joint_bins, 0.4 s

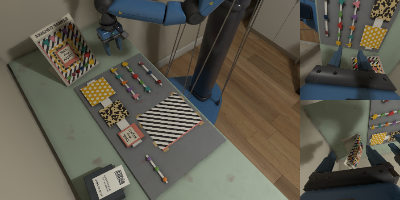R joints 25 -9 135 10 -106 -21, 398 -325 1095, 37 0 -93, 0 100 0, 94. L joints -39 26 74 0 -100 -51, 482 -106 997, 0 0 -100, 100 0 0, 47. Torso joints 845. Base. Camera 768 559 1692, -32 -43 -84, -81 59 0

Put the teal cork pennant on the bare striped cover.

126 130 128 127 127 129 255 129 129 127 128 128 127 127 123 128 128 128
